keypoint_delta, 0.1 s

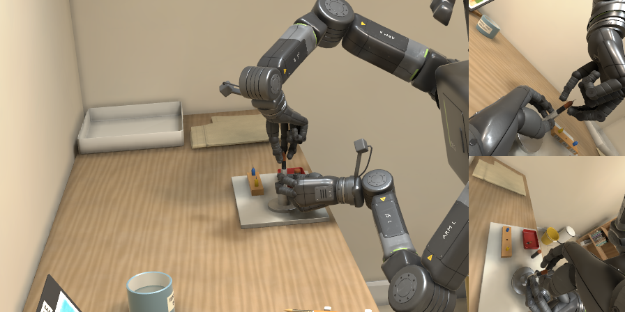R 74 601 1670, 0 100 0, 55 1 83, 14, tips 15 33 124, 24 62 125, 7 63 125, -10 40 60, -22 41 53. L 78 658 1666, -56 9 83, 83 0 56, 6, tips 15 -35 124, 24 -56 126, 5 -57 125, -10 -43 56, -22 -42 51. Base. Camera 741, -2 34 94, 100 6 0

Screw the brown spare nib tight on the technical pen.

R500499500519500495485500506t500500500i499500500m500499501r500500502l501498504 L500500500495500496505500503t502479492i497513495m500509496r500501500l501501501 B500500500
